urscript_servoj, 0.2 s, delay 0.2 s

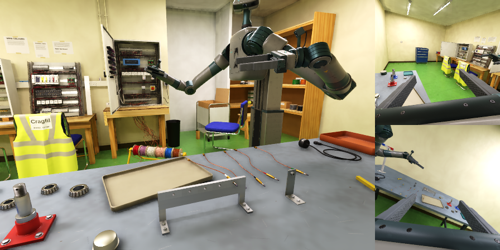R joints 45 25 -21 85 -63 82 -78, 636 -71 386, -12 99 -10, 94 15 32, 128. L joints -52 25 75 129 127 -50 139, 298 547 388, 96 -28 -7, -25 -94 25, 128. Torso joints 816. Camera 582 1255 327, -11 -97 -23, -99 11 -2
servoj([0.7807, 0.4379, -0.3729, 1.4816, -1.1069, 1.4304, -1.3673]) # right
rq_move(0) # right
servoj([-0.9018, 0.4315, 1.3036, 2.2483, 2.2098, -0.8725, 2.4222]) # left
rq_move(0) # left
set_torso([0.816])

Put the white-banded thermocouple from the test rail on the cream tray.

servoj([0.7740, 0.4359, -0.3703, 1.4777, -1.1095, 1.4339, -1.3756]) # right
servoj([-0.8964, 0.4247, 1.2955, 2.2439, 2.2083, -0.8773, 2.4116]) # left
set_torso([0.826])
